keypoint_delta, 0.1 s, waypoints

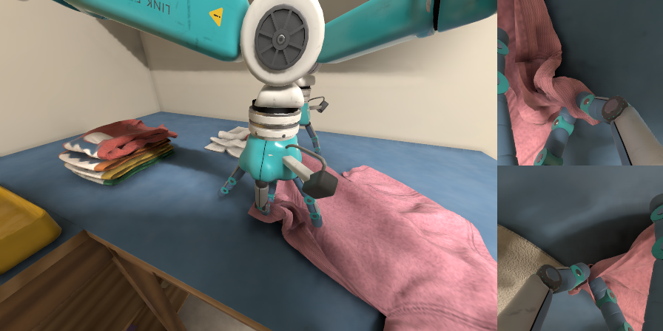R 113 202 417, 0 100 1, -39 1 -92, 0, tips 0 2 121, 76 0 122, 0 16 121, -76 0 122. L 29 198 195, 0 100 0, -38 0 -92, 0, tips 0 4 124, 77 0 122, 0 -9 127, -83 0 119. Base. Head 3 32. Camera 252, 0 52 85, 100 0 0

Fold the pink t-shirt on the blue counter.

R501500500498501494501501503t500521481i500500500m500467476r500500500 L495500494500500500500500500t500472476i500500500m500543459r499500498 B500500500 E499500
